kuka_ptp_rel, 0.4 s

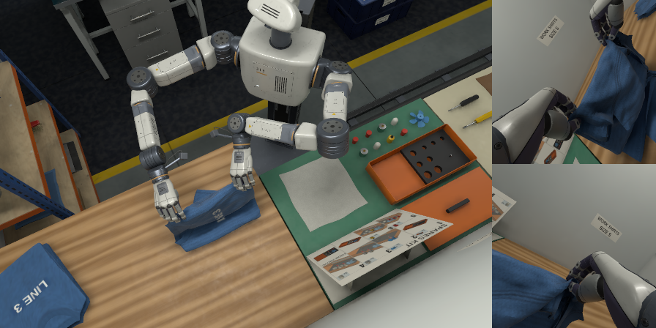R joints 86 46 -88 83 103 -19 -10, 718 -130 1017, 37 42 -83, 66 50 56, 0, tips 16 45 122, 24 56 125, 4 56 126, -13 50 122, -27 51 110. L joints 111 12 -106 112 55 -103 102, 534 31 1017, 27 31 -91, -94 -13 -33, 2, tips 17 -44 122, 21 -62 126, 4 -60 126, -13 -54 122, -28 -55 109. Torso joints 641. Base. Camera 952 256 2201, -38 -19 -91, -36 93 -4

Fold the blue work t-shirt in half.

R: PTP_REL {A1 -1.80, A2 -6.19, A3 2.46, A4 -6.26, A5 1.08, A6 2.59, A7 -2.37}
L: PTP_REL {A1 1.68, A2 3.37, A3 -3.57, A4 -0.41, A5 -4.08, A6 2.35, A7 -3.32}
L: GRIP(0.0)
SET_torso({t1 -0.8})
